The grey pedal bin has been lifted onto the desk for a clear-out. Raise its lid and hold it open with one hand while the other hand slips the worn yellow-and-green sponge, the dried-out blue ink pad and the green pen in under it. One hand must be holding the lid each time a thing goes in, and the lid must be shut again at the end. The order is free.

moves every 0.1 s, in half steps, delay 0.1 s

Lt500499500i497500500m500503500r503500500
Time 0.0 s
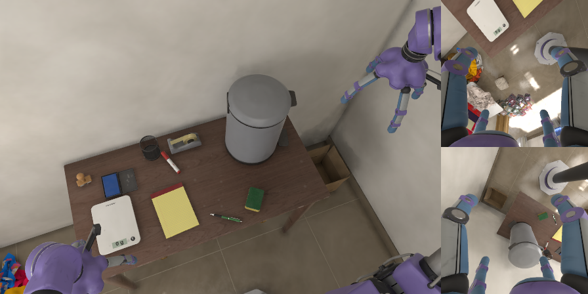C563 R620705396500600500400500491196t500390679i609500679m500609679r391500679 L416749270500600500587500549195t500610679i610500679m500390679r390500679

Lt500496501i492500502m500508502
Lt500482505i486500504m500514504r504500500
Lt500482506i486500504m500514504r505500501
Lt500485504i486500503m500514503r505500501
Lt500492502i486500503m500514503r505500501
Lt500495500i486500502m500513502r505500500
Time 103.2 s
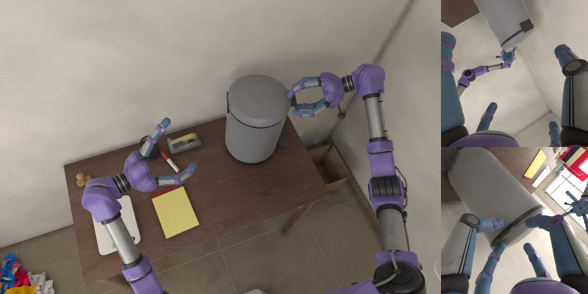C563 R575766434414550496450414497069t500455678i545500679m500544678r455499680 L468739365581508558442525577171t500616677i640500661m500425679r360500661

R542492462494500495500r501497498
R534490465r499499498 L500500500
Rr499503499
R504498496r500504500
R500500500
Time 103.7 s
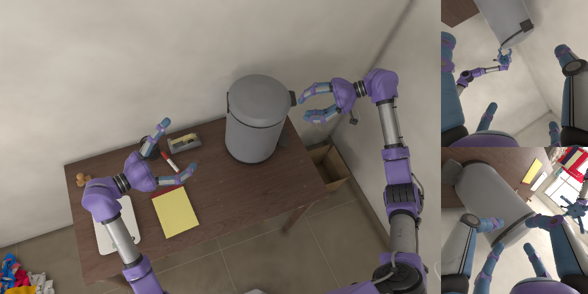C563 R582764427415552495448415499069t500455678i545500679m500544678r455498678 L468739365581508558442525577171t500616677i640500661m500425679r360500661

hold
R504498496500498498500
R524488484507494489500
R545476470514492479500
R556472461519488474500
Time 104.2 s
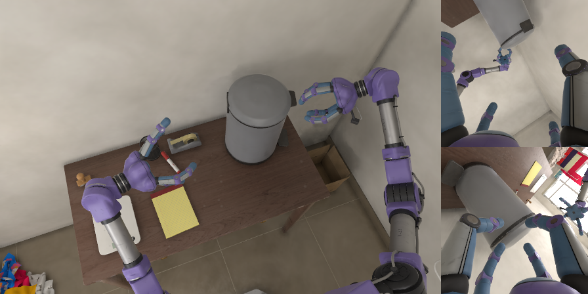C563 R586763425418556495444417495069t500455678i545500679m500544678r455500679 L468740365581508558442525577171t500616677i640500661m500425679r360500661

R556474459517486472500
R552476459517486472500
R548478459515486471500
R546480458513484471500
R540482462513486473500
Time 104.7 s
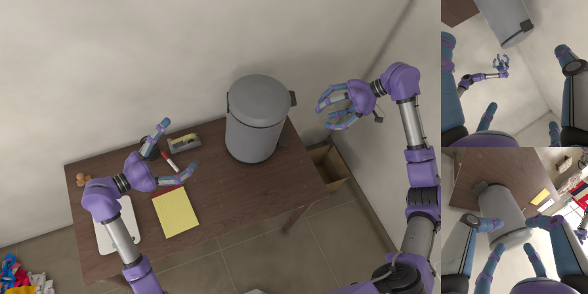C563 R600757414435576497427437476069t500455678i545500679m500544678r455500679 L468739365581508558442525577171t500616677i640500661m500425679r360500661

R525488474508490483500
hold
hold
R500500500
hold
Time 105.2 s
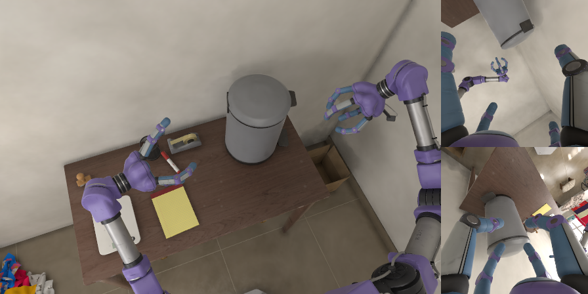C563 R605755410444583497422446468069t500455678i545500679m500544678r455500679 L468739365581508558442525577171t500616677i640500661m500425679r360500661

hold
Rt500499501i501500500m500501501r499500501
Rt500490503i509500502m500510503r490500503
Rt500474506i530500505m500527505r473500505
Rt500453504i543500503m500546503r452500503
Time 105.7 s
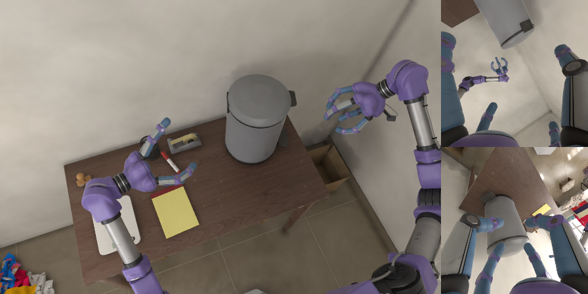C563 R605755410443582497422446468082t500449681i550500681m500550681r450500681 L468739365581508558442525577171t500616677i640500661m500425679r360500661

Rt500451498i544500499m500548498r450500498
Rt500465495i538500495m500534496r463500495
Rt500482495m500522495r480500495
Rm500511497
hold
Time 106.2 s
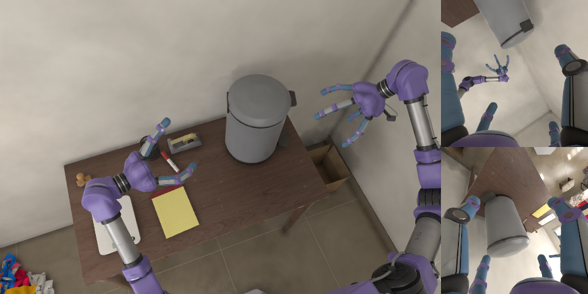C563 R605755410443582497422446468196t500392680i608500680m500607680r392500680 L468739365581508558442525577171t500616677i640500661m500425679r360500661

hold
hold
hold
hold
hold
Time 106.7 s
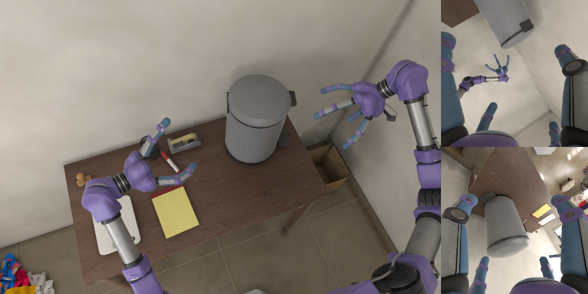C563 R605755410443582497422446468196t500390679i609500679m500610679r390500679 L468739365581508558442525577171t500616677i640500661m500425679r360500661

hold
hold
hold
hold
hold
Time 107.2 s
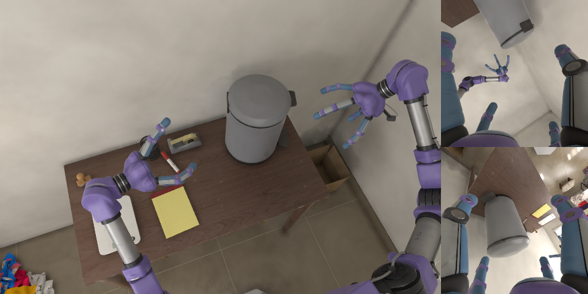C563 R605755410443582497422446468196t500390679i609500679m500610679r390500679 L468739365581508558442525577171t500616677i640500661m500425679r360500661

done
